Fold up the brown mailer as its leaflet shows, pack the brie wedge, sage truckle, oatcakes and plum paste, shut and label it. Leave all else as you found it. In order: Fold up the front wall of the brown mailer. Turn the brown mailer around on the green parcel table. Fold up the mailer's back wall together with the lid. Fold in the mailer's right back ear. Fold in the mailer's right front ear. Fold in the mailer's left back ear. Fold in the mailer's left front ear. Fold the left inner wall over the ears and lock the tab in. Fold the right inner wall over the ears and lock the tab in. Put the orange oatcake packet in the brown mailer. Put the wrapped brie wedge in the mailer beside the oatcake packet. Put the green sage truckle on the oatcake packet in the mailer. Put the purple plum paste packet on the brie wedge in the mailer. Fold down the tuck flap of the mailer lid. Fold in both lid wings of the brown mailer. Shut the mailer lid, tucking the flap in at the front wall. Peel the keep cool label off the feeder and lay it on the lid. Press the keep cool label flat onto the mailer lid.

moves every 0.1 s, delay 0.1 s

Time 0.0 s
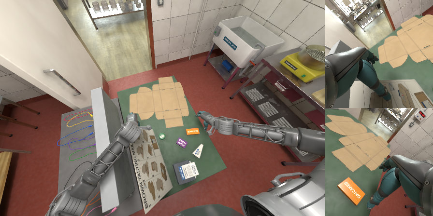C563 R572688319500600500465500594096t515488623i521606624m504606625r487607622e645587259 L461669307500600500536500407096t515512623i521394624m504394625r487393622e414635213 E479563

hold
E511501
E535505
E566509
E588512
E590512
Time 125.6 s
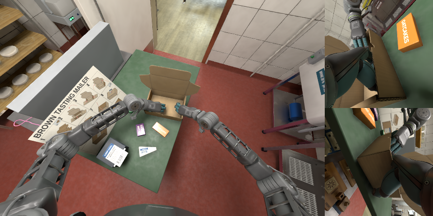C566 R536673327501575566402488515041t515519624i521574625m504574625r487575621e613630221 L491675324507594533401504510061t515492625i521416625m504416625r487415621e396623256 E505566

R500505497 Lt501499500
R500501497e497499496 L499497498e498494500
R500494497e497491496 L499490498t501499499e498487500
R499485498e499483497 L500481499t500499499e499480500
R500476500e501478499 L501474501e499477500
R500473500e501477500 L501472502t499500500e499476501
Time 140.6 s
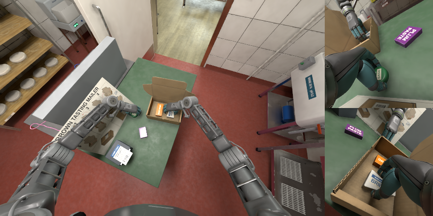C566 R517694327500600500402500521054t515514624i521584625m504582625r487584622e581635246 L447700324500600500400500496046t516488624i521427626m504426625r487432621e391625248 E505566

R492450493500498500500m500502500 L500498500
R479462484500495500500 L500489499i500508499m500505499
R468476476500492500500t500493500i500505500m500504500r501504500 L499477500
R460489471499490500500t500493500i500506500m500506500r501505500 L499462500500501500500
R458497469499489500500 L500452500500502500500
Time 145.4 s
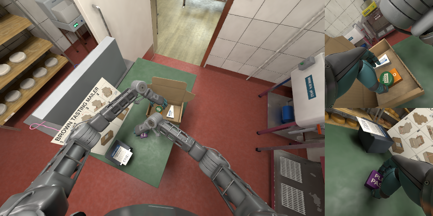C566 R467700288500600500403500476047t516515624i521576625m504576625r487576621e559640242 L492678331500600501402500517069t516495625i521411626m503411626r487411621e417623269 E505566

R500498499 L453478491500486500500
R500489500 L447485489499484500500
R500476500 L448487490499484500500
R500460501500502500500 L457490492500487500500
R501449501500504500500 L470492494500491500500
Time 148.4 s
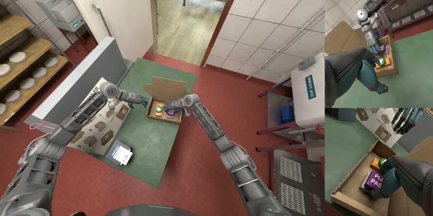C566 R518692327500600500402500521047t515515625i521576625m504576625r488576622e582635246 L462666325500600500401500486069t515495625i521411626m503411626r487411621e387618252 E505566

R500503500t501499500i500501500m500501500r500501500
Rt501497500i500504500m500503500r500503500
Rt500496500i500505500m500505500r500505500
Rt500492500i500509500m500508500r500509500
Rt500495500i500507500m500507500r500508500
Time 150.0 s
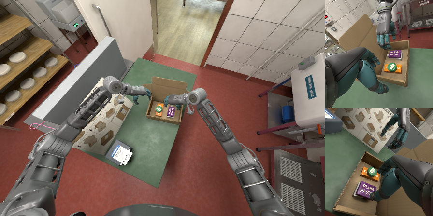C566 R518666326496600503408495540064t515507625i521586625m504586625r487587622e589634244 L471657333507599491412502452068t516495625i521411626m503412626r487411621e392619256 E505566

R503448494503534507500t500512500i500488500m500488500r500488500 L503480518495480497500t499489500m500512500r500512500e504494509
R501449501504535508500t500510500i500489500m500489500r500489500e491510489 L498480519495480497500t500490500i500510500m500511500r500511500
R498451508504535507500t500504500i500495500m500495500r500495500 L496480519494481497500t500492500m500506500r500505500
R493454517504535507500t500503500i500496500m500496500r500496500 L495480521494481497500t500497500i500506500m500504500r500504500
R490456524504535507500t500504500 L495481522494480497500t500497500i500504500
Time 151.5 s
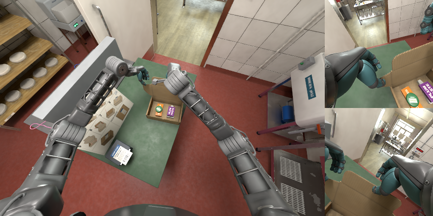C566 R511624352492596527515474595030t515525625i521569625m504569625r487570622e576622262 L474644360532593483478490403034t515477624i521428625m504429625r487428621e405615270 E505566

R501502500
R500511500
R500521500t500505500i500495500m500495500r500495500
R500527500
R500526500t499505500i500495500m500495500r500495500 L500501500
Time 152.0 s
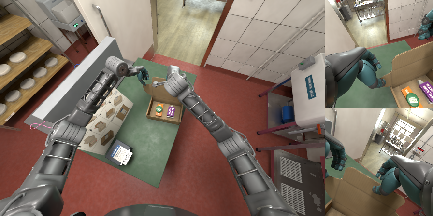C566 R511629352491596527515474595025t516527625i521567626m504567625r487567622e577623261 L474644360532593483478490403034t515477624i521428625m504429625r487428621e405615270 E505566

R500521500t499505500i500494500m500495500r500495500
R500516500t500504500i500495500m500495500r500495500
R500508500t500505500i500494500m500495500r500495500
R500503500t500505500i500494500m500495500r500495500
Rt500505500i500494500m500495500r500495500
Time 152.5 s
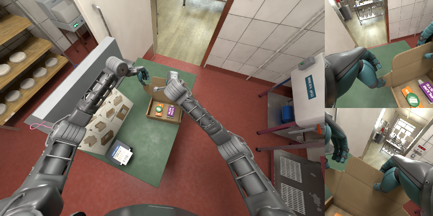C566 R511638352492596527515474595010t515534625i521558626m504559625r487559622e577627257 L474644360531593483478490403034t515477624i521428625m504429625r487428621e405616270 E505566

Rt500505500i500494500m500495500r500494500
Rt500505500i500495500m500495500r500494500
Rt500506498i500495498m500499499r500493500
Rt502518492i499489494m501497497
Rt504529486i498484492m501494496 L500501500
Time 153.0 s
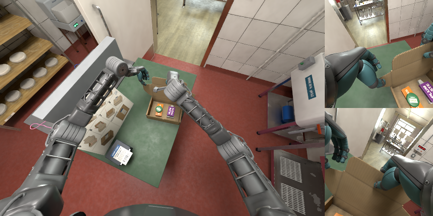C566 R511638352492596527515474595000t515538625i521553626m504553625r487551622e577627257 L474644360531593483478490403034t515477624i521428625m504429625r487428621e405616270 E505566

Rt504531484i498482491m501493496r501494497
R500499500502500500500
R500500499510500498500t504529486r502493497
R499502496520500496500r502493497e512510486
R498504493525500495500e514513481
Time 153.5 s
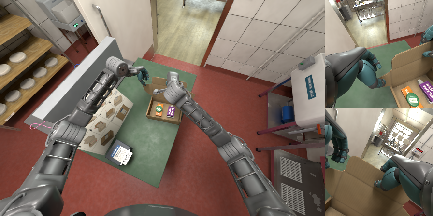C566 R511638352494593536514466593000t516540624i522553625m505552624r487550622e578628256 L474644360532593483478490403034t515477624i521428625m504429625r487428621e405616270 E505566

R498505491526500495500e511514480
R497507492526500495500e508513480
R497508492526500495500e506512481
R498510493526500495500e503511483
R498512493527500495500e501509487
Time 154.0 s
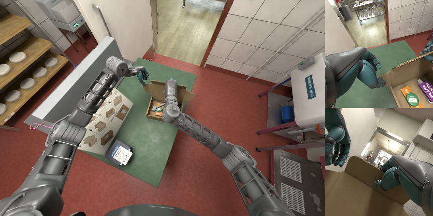C566 R511639349501569573509428568000t516540624i522553625m505552624r487550622e583634247 L474644360532593483478490403034t515477624i521428625m504429625r487428621e405616270 E505566

R498516495527500494500 L500501500
R498520496526500494500
R498524496525500495500t503528486i497481491r502492496
R498525496522500496500
R498520497513499497500t503526487m499491496r502490495
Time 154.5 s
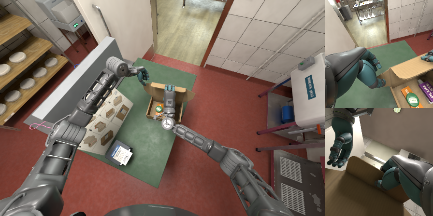C566 R511643347506529596501404529000t516542623i522554626m505554624r488552623e582637243 L474644360532593483478490403034t515477624i521428625m504429625r487428621e405616270 E505566

R498511498t502520491i498485493m500494497r501493496
R498500498492500502500t501508497i499495498m500498499r500497499
R498493497483501504500t500500499i500502500m501502500r500502501
R498487496479500505500t500498499i500504500m501504500r500504501e510501493
R499485495480500505500t500496499i500506500m501506500r500504500e509500495 L499500500
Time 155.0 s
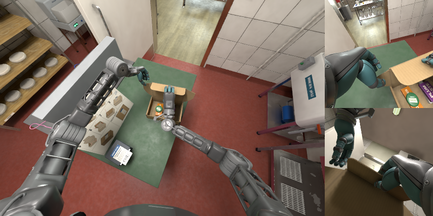C566 R510643346506534594502406534000t515539624i523555626m505555624r488553623e581637242 L474644360532593483478490403034t515477624i521428625m504429625r487428621e405616270 E505566

R503484491487500503500t500482500i500519500m500512500r500523500
R509484484493500502500t500479501i498520499m499516501r500523499
R521482478490500504500i499515499m499515501
R530478476482499508500i499505500m499510501r500505498e532494485 L501501500
R535480480475499511500e535488490
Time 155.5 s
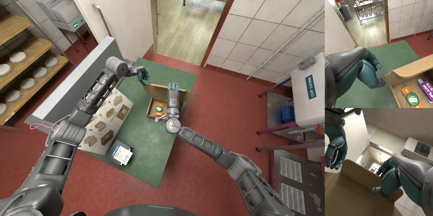C566 R515636338502555583508417555041t515519624i522577625m505573625r488577622e589637238 L474644360532593483478490403034t515477624i521428625m504429625r487428621e405616270 E505566

R537487487470498512500t500504500i499496500m500497500r500495500
R537497498468498512500i500495500r500495500
R539506508467497512500t500501500i500499500m500501500
R540512515467498513500t500508499i500496500m500499500
R541515519467498513500t500501500i500498500 L500500500
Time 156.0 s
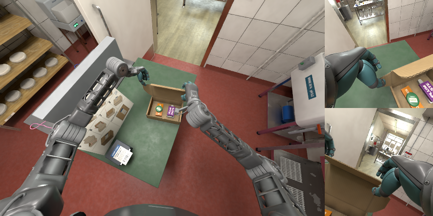C566 R534634334484589543518459590038t515521624i521573625m504574625r488572622e605630236 L474645360532593483478490403034t515477624i521428625m504429625r487428621e405616270 E505566

R540517520467498513500t500506499i500496499
R536517520470498513500t500497501i500501500m500501500e507480519
R520517518480499509500t500498501i500501500m500499500
R504516516490500504500
R495512509
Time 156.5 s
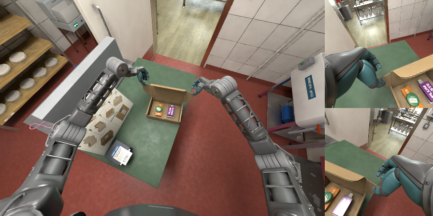C566 R549642342465594499519508598034t515523624i521571625m504572625r488572622e609620244 L474645360532593483478490403034t515477624i521428625m504429625r487428621e405616269 E505566

hold
hold
hold
R497509499502500500500 L501509498502500500500
R496517498503499500500t500505500i500496500m500496500r500495500 L502518497503500500500t500495500i500504501m500504501r500505500
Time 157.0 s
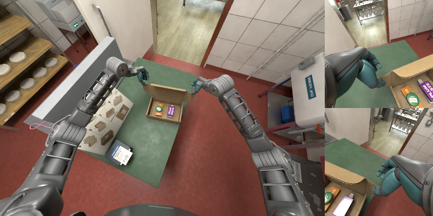C566 R548644344465594498519509598034t515522624i521571625m504571625r488572622e607620246 L474645360532593483478490403034t515477624i521428625m504429625r487428621e405616270 E505566

R495523498 L504524496
R496522500t500505500i500496500m500496500r500495500 L504522498t500495500i500505500m500505500r500505500
R497518501t500505500i500496500m500496500r500495500 L504517500t500495500i500507500m500506500r500505500
R497513500t500504500i500496500m500496500r500495500 L502513500t500496500i500507500m500506500r500505500
R499507500t500504500i500496500m500496500r500495500 Lt500496500i500506500m500505500r500505500
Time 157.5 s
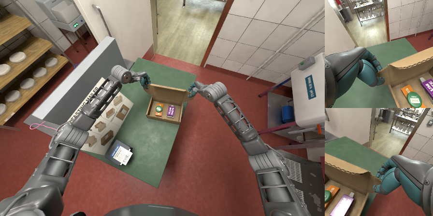C566 R546655344465594500518507598021t515529625i521566625m504565625r488565622e606624243 L476655359531594486477493403020t515471624i521436626m504436626r487435621e406620267 E505566

Rt500505500i500496500m500496500r500495500 L500502500t500496500i500507500m500506500r500505500
Ri500496500m500496500r500495500 Lt500496500i500507500m500506500r500505500
Rt499505500i500496500m500496500r500495500 Lt500495500i500507500m500506500r500505500
Rt499505500i500496500m500496500r500495500 Lt500495500i500507499m500506499r500505500
Rt500505500i500496500m500496500r500495500 Lt500495500m500506499r500505500
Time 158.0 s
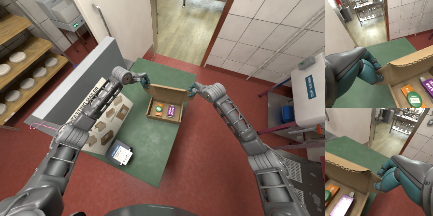C566 R546656344465594500518507598009t515536625i521560625m504559625r488557622e606624243 L476656359531594486477493403004t515464625i521446626m504445626r487443622e406620266 E505566

Rt500505500i500496500m500496500r500495500 Lt500495500i500502500m500504500r500505500
Rt500500499i500495500m500496500 Lt500493497i499505498m500501499r500508500
Ri500495500m500495500r500499500 Lt502481492i499512495m500504497
R499500499500503500500i500495500 L500501499500498500500t503471485i498519491m501508495r501505498
R498500495499513501500t501515496i499495498m500499499r500497499 L500500495499488499500t504468484i498519491r502506497
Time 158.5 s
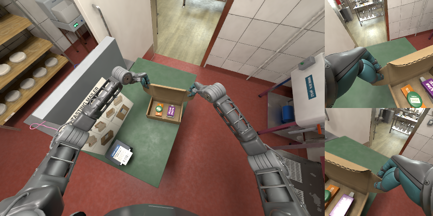C566 R546656344465594500518507598002t515537624i521553626m504553625r487552622e606624243 L476656359531594486478493403000t515462624i521449626m504449625r487451623e406620266 E505566

R496500490498523502500t503527490i499490495m500496497r501496498 L499500490497476499500
R494501488497530503500t505535484i499485491m500493495r501495498 L499501487496470499500r501505498
R493501489497532503500t504532484i499483491r501494497 L501501487496468498500i498519491
R492500489498532504500t504531485m501491495e478513501 L503501487496468497500
R490500489498532505500r501493497e476512502 L505501487495467496500
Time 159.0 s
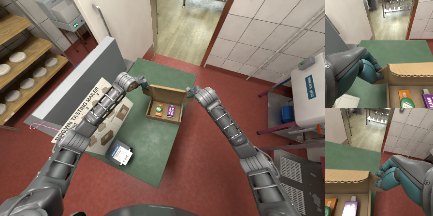C566 R544656340465593512558511581000t514541624i522553625m504554625r487553622e600630241 L476656354537593497520489403000t515461624i521449626m505449624r487450622e406625262 E505566

R489501491498534506500e470512505 L508502487495466495500
R488500494498536507500e464512507 L509501489495464494500
R486500495498537508500e460511508 L511502489494463493500
R485501496499538509500e459508510 L513502491494463493500
R484501498500538510500e466501514 L515502492495463492500
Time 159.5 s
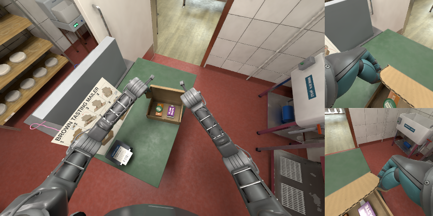C566 R540656337468590531592522533000t514541624i518555625m505554625r488551621e585636243 L478656350542589515571478434000t516461624i521448626m505449624r487451622e416631259 E505566

R485501498502535509500e471499511 L515503491497466491500e530505502
R487506490509520506500i502480491r501497499e489508491 L510507485506480490500e503510487
R488511479518504502500e505519466 L502512478515496491500
R490517471523495500500e518523452 L498518471521504491500t502470485i498522489r501505498
R489521471525494499500e522519451 L498522471523505491500
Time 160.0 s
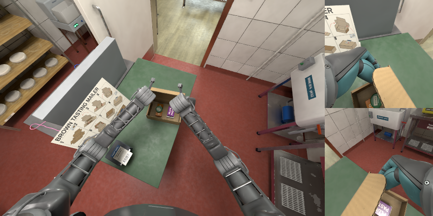C566 R536658332477580555596527501000t515541624i519556625m505556625r488551622e576639241 L480658344543580541588473460000t516461624i521447626m505448624r487451622e422637255 E505566

R489524474525495499500e522513455 L499526474523504490500i498521490
R489528475524496499500e520508459 L500529475523504490500
R489531478524495500500e514507461 L501532478523504491500
R490532481523495500500t503530485i500481491m499488494r500495497e504508459 L501533481522505492500
R490528485519494500500e496509463 L503529485518505493500e499507463
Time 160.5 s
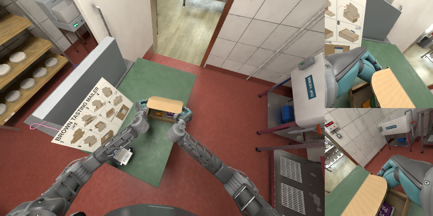C566 R534668322479551584598516515000t515541624i520556625m505556625r488553622e585645220 L477668333553551567583484447000t515462624i521448626m505448625r487450622e406642230 E505566

R490521489514495500500i498482492m500487494r501493497e493506472 L504523489513504494500m500508497r501507496e508508469
R491510496508495501500i492483493m501489495r501495498e496503485 L505515495e509506481
R492502501e498501494 L506507500500504498500e504502494
R494493505495496501500t498529485i494481492m501488494r501494497e497501497 L506498504493504502500e502501504
R497487507488496501500t499528486i498477490m502487494e497501501 L507491507487504505500
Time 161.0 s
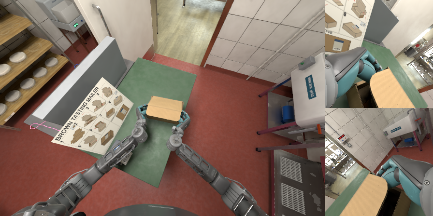C566 R533674318479537591598510519000t517542624i521558626m503556625r488552622e583648209 L477673330557536574581489443000t515462624i521448626m505447625r486450622e408645216 E505566

R499482510485495501500i496480491 L507486510484505506500
R498481512485494500500t498522491i495484494m501491496r500496498 L507486510485506506500t503476490i498515493m500506497r502505498
R498489507490495500500t500508497i503494498m500496498r500499500 L507492506490505504500t501491497i499505498m500502499r501502499
R498495503t501499500i509501500m500501500r500502501 Lt500501500i501499500m500499500r500499500
Rt500497500i506502500m500503500r500505501 Lt500503500i501497500m500496500r499496500
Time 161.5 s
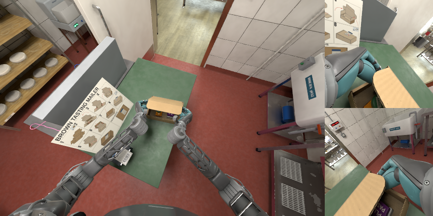C566 R534668321477556580597513519001t519541624i522558626m503556625r488551621e580648212 L478667333554554564581487443001t515463624i521447626m505447625r487451622e408644224 E505566

Rt499495500i504504500m500505500r500507501 L504503500t500505500i500495500m500494500r499494500
Rt498487500i500507499m500509499r500511500 Lt499512500i500487499m500487501r500483501
Rt498488500i498507499m500509500r500508499 Lt500508500i499487498m500488500r500486500
Rt498492500i495505499m501508500r500508499 Lt500504501i499489498m500488500r501490499
Rt498497500i496501499m501502500 Li500498500m500497500r501497499
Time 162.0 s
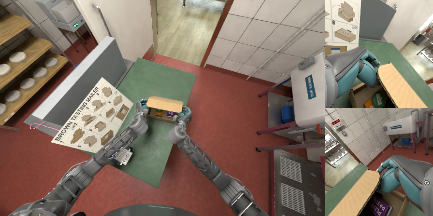C566 R533667321475555580597514521024t517529624i525568625m503567625r488563621e581648212 L479668333556555562580485441026t515473624i521432625m505433625r486435622e408644225 E505566

Ri497498500m500499500 Lt500499500i500503501m500501500
Lm500503500
Li500503500
R501499497i500499500 L497498498
R508489483 L485489488
